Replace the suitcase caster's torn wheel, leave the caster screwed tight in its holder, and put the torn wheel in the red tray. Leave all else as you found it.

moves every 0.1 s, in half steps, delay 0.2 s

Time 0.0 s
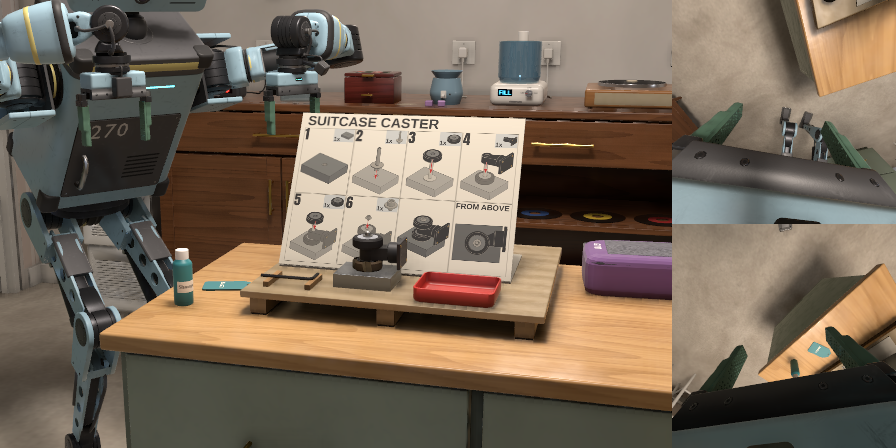C513 R398558678501600500576500565110e322517668 L477565757500600501424501435110e505520828

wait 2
B500498501
B501497503
B501495504
B501493505
B501491506
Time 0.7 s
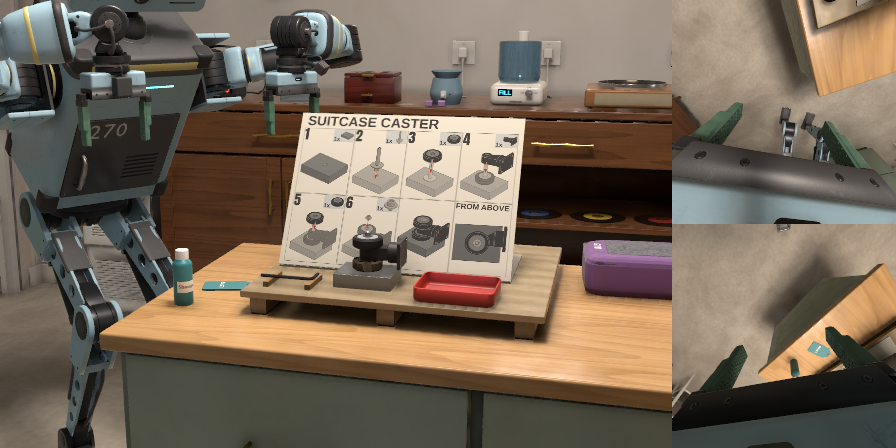C513 R398558677501600500576500565110e322517667 L476565757500600500424501434110e504520828

B502490507
B502489508
B503487510
B503486511
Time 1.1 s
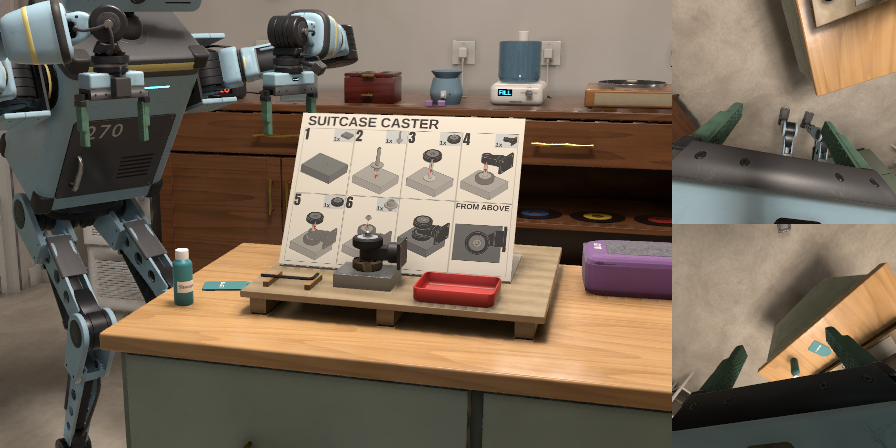C513 R397558675501600500575500567110e322517664 L475565756500600500426501433110e502520827

B503484512
B503482513
B504481514
B504480515
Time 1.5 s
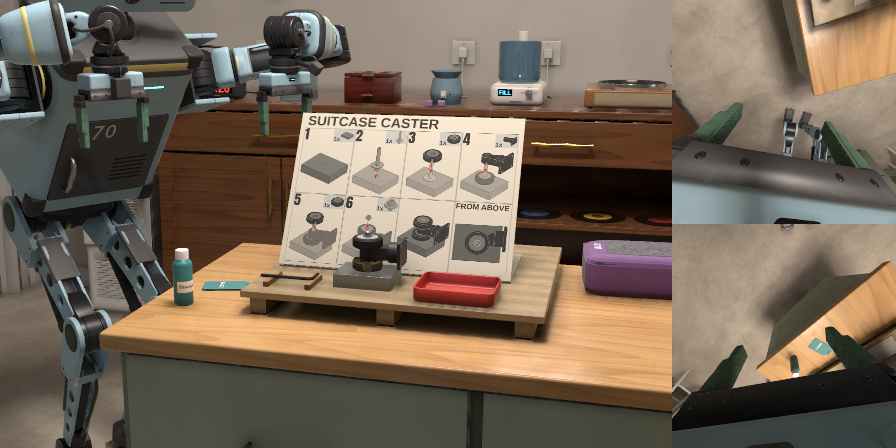C513 R398558671501600500572500569110e323517656 L472565755500600500428500430110e495520827

B504478516
B505476518
B505475519
B505474519
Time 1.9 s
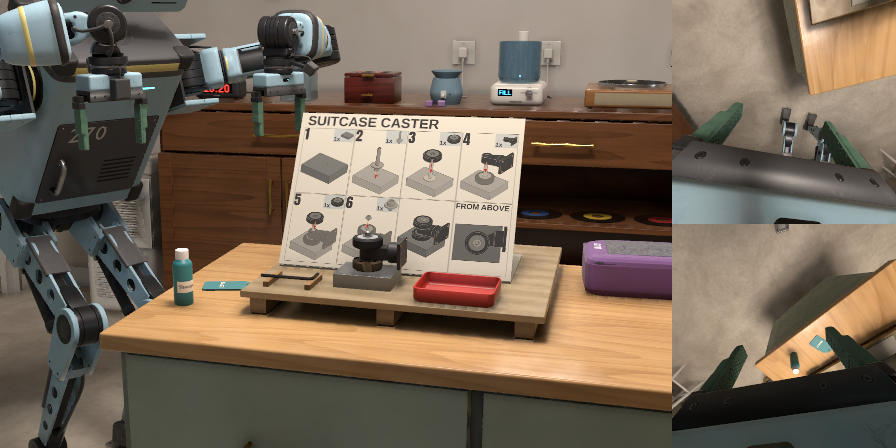C513 R399558666501600500569500572110e324517649 L469565753500600500431500427110e490520826

B505473520
B506472521
B506471522
B506469522
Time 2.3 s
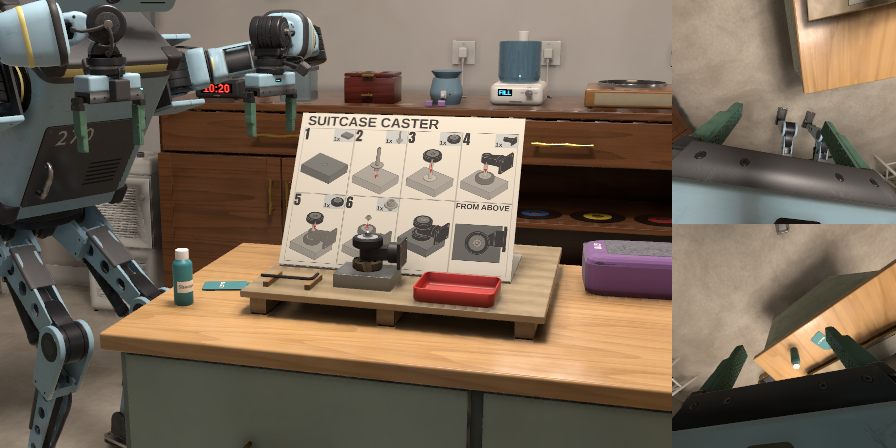C513 R400558659501600500564500576110e326517638 L465565750500600500436501423110e482520825

B506468523
B507467525
B507467525
B507465526
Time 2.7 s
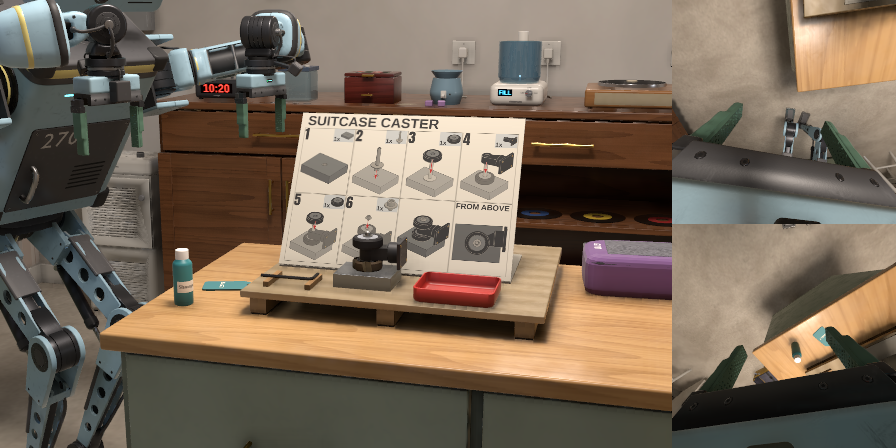C513 R401558650501600500558500581110e330517622 L459565746500600501442501418110e469520821

B507464527
B508464527
B508463527
B508462528
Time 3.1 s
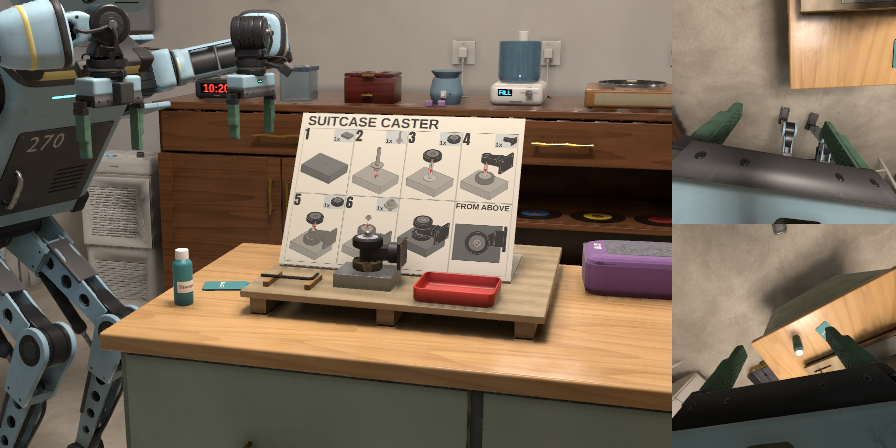C513 R404558642501600500552500585110e334517611 L455565742500600501448501415110e461520819

B508462528
B508462529
B508461529
B508461529
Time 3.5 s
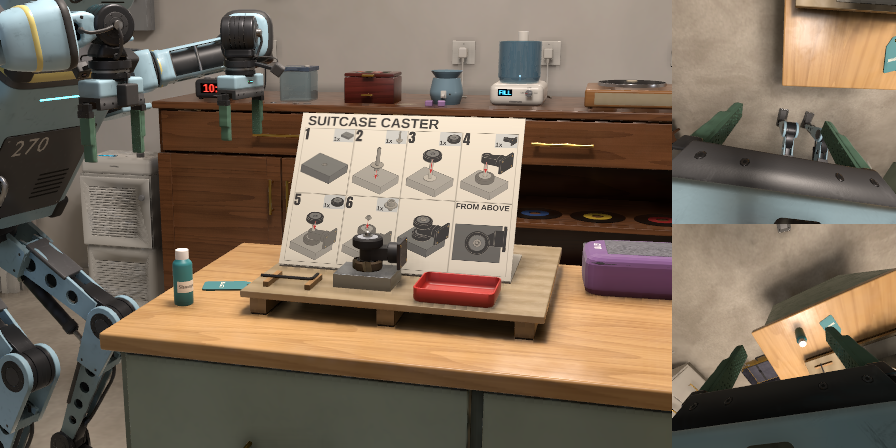C513 R408558633501600500545500589110e341517596 L450565737500600501455501410110e449520814

B508460530
B508459530
B509459531
B509459531
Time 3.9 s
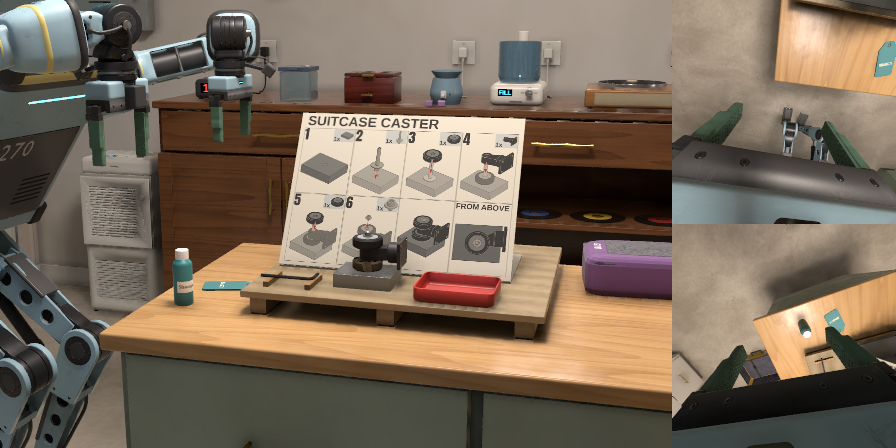C513 R412558624501600500537500593110e349517581 L445565731500600501464501407110e438520808

B509459530
B508459530
B508460530
B509460530
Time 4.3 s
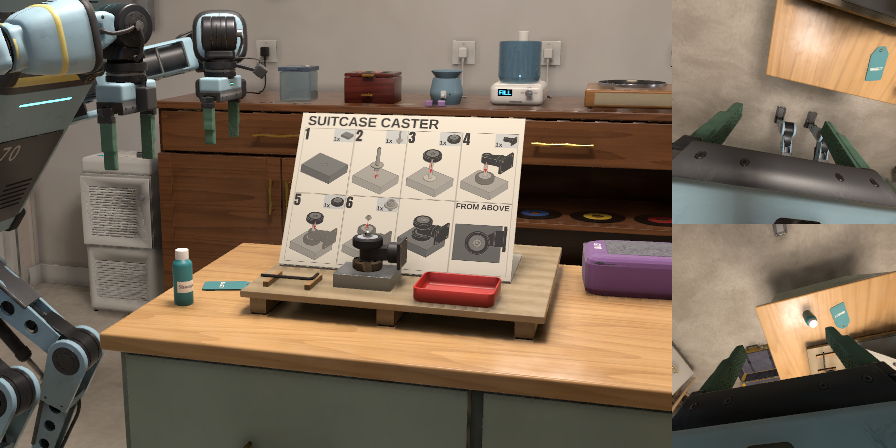C513 R418558615501600500528500596110e359517566 L441565725500600501473501404110e426520800

B509459530
B508459531
B508460530
B508461529
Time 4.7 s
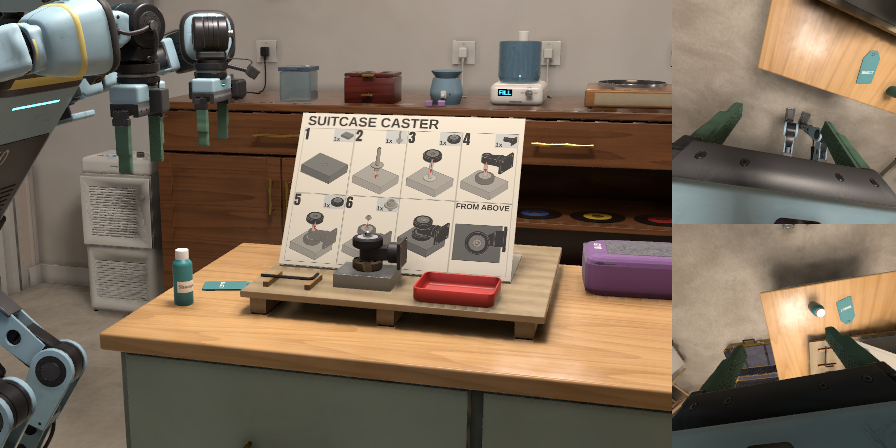C513 R425558607501600500519500598110e370517553 L437565718500600501482500402110e416520792

B508461529
B508461529
B508462528
B508462528
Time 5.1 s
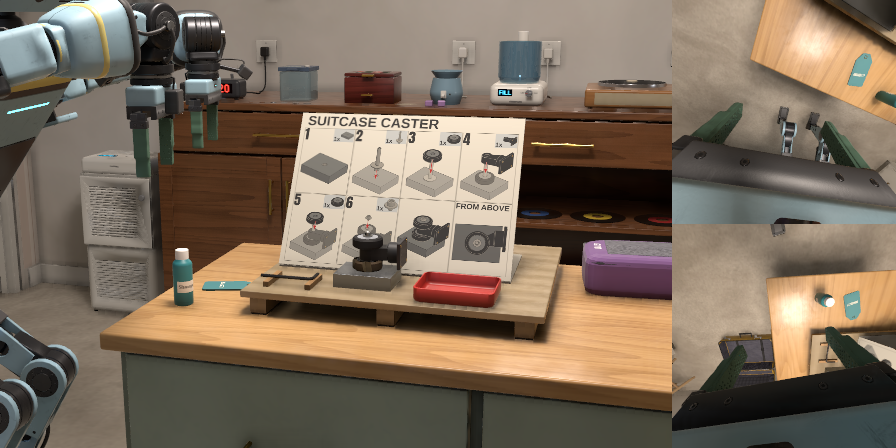C513 R431558599501600500510500600110e382517541 L434565711500600501491501400110e406520783

B508463527
B508464527
B507465527
B507466526
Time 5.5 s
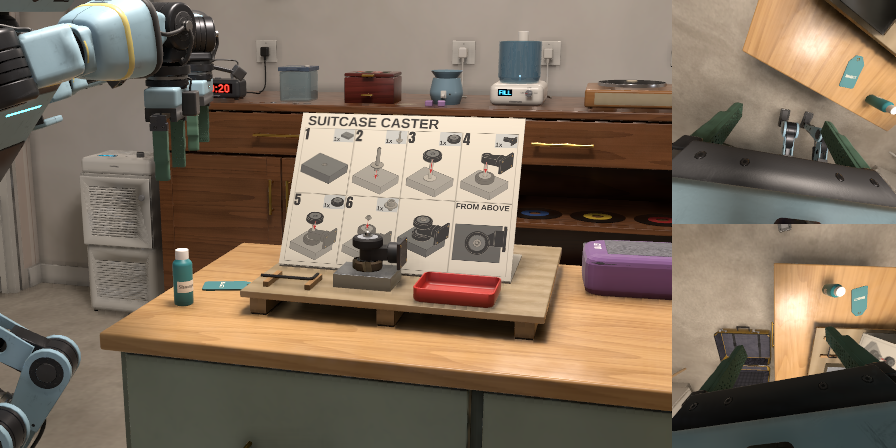C513 R440558592501600500501500600110e398517527 L431565703500600501500501400110e396520771

B507467524
B507468524
B506469523
B506469523
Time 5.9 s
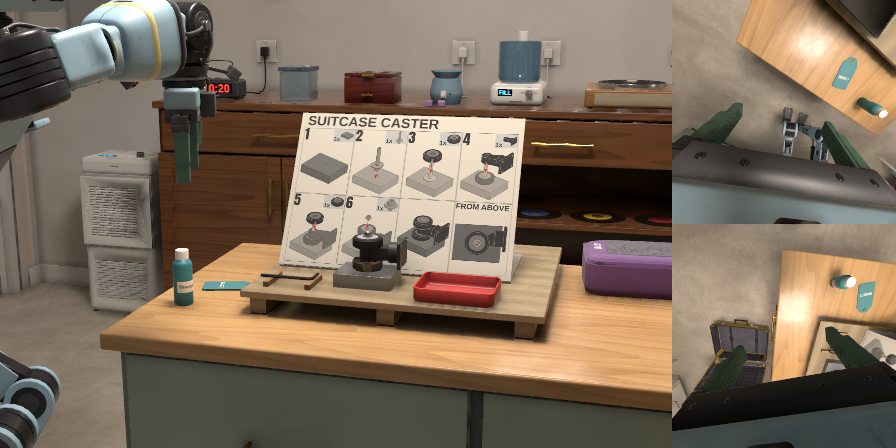C513 R446558587501600500494500600110e407517521 L430565698500600501507501400110e391520764

B506470522
B506472521
B505474520
B505475519
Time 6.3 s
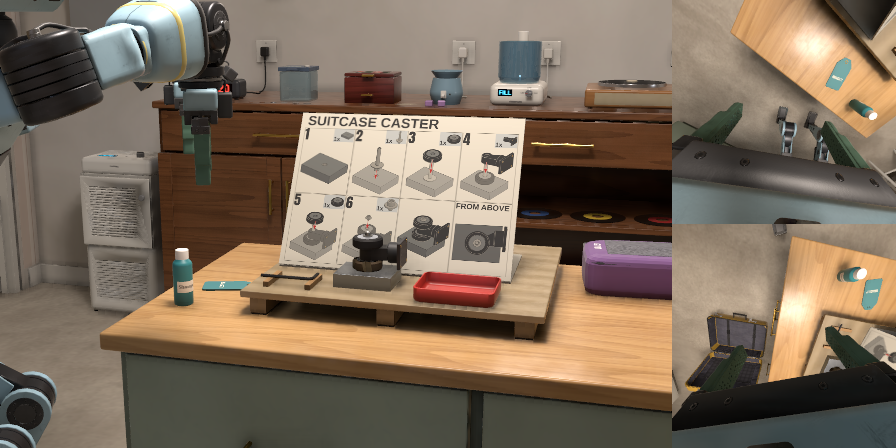C513 R453558582501600501486500599110e421517513 L429565692500600501514501401110e384520753

B505475518
B504477517
B504478516
B504480515
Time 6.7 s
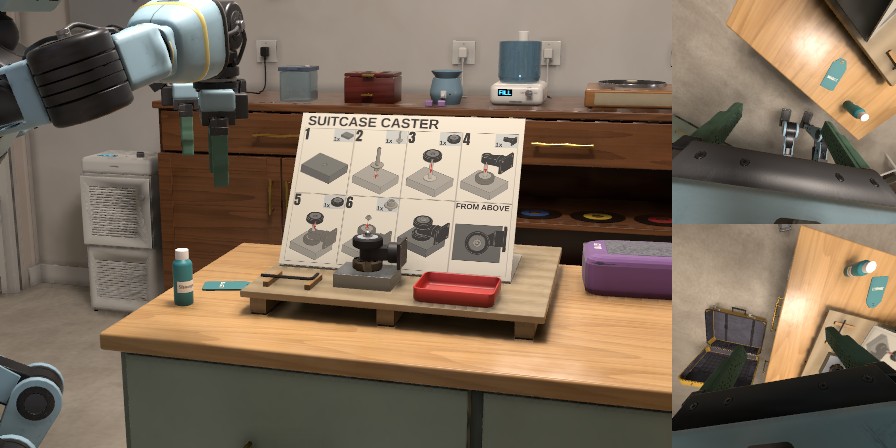C513 R459558579500600501481500598110e431517508 L428565687500600501520501402110e380520746

B504481514
B503483513
B503484512
B503486510
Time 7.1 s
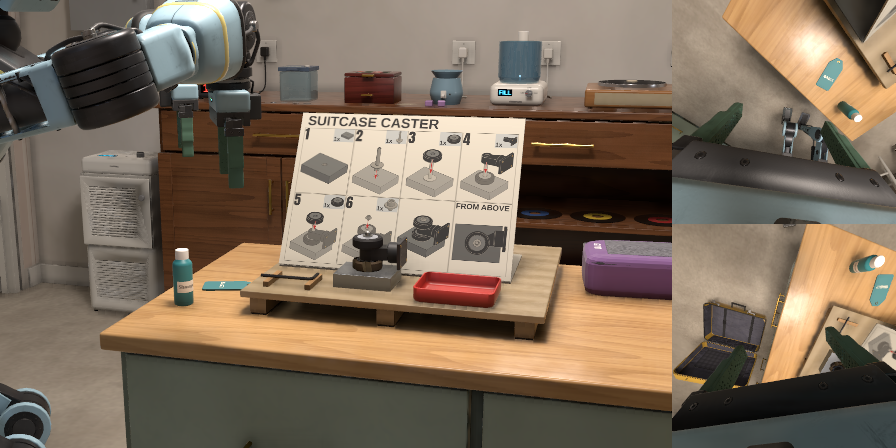C513 R463558577500600501476500597110e438517505 L428565683500600501524501403110e377520740

B502487509
B502489508
B502491507
B502492506
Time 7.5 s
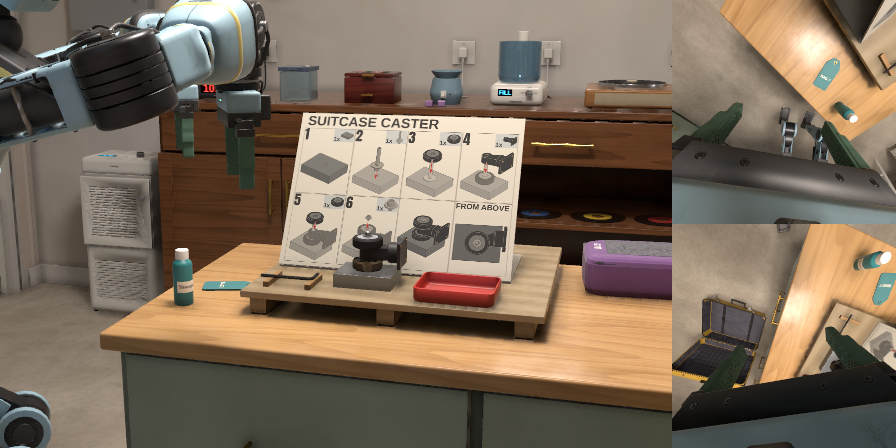C513 R466558576500600501474500597110e442517503 L428565681500600501527501404110e376520737

B501493505
B501495504
hold
B500499501
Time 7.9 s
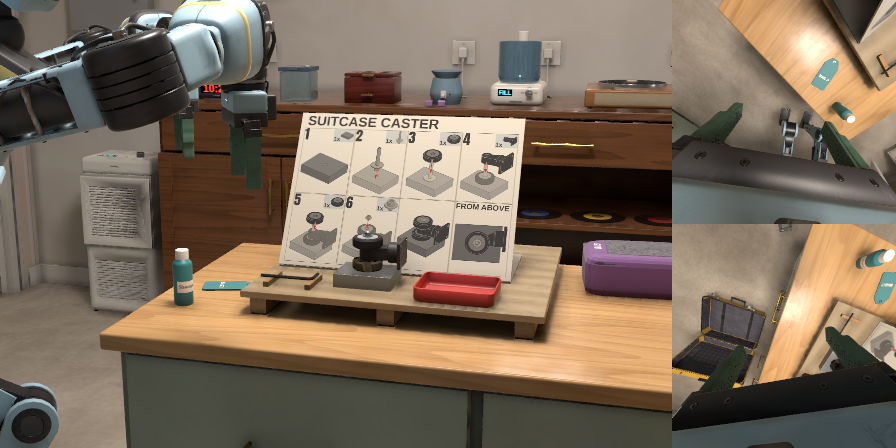C513 R468558575500600501472500596110e446517502 L428565680500600501528501404110e375520734

hold
hold
hold
hold
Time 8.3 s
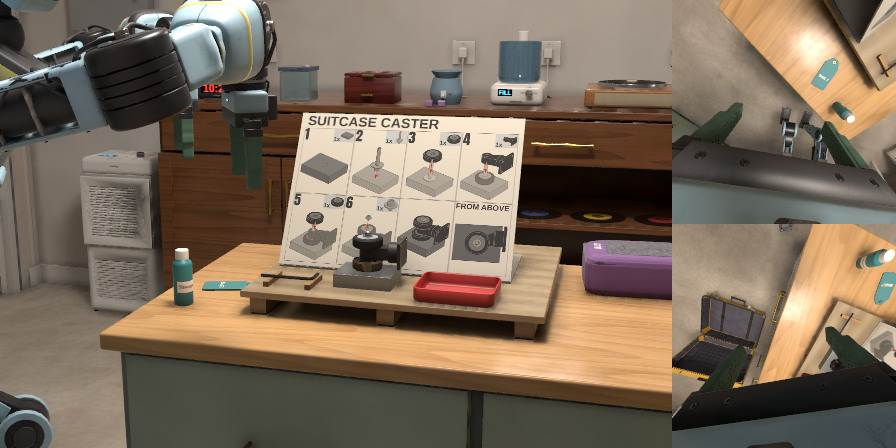C513 R468558575501600501472500596110e446517501 L428565680500600501529501404110e375520734

R501500501500500500460 L500500500500500500460
R514502503504502493460 L500500500500500500460
R567504512513508465460 L500500500500500500460
R620502521524512436500 L500500500500500500460
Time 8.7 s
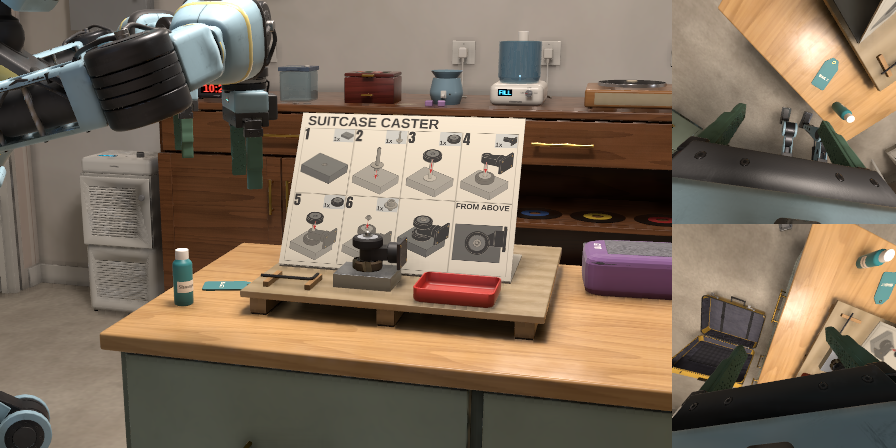C513 R468558575501600501472499596110e446517502 L428565680500600501529501404095e375520734

R646482523531508418500e489514475 L500500500500500500467
R646456523532500411460e484514468
R625428525528492409460
R602410525525484409460e486518472
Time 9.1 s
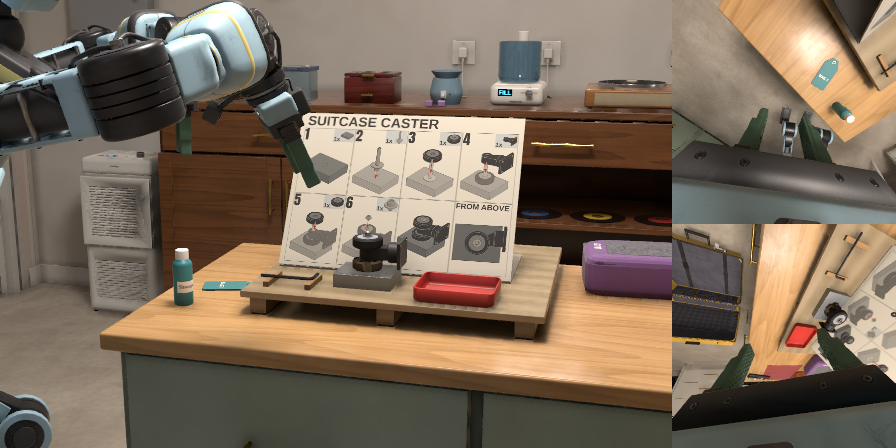C513 R494556579547586517477494597082e445520498 L428565680500600501529501404040e375520734

R571394528519474409500e484520470 L507502493500496500500
R537386534515466408500e484528468 L514508483500492500500
R500392540507460411500 L530516467500484500500
R465400547495452411500 L546526450500474500500
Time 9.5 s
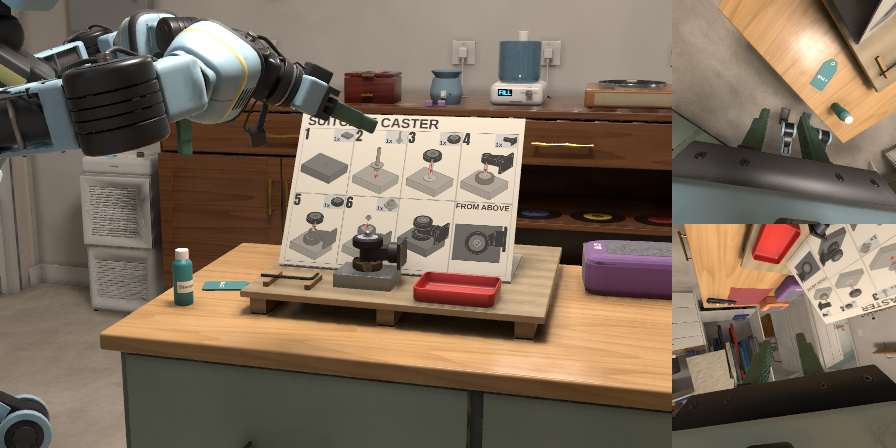C513 R514533586587528541457501590035e441525491 L429565678500600500531501405040e377520733

R434422550484448411500 L559532435500466500500
R404454551473444414500 L566536425500462500500
R383494550460444418500 L570536420499460499500e579502435
R376536543447448422500 L569536422499460499500
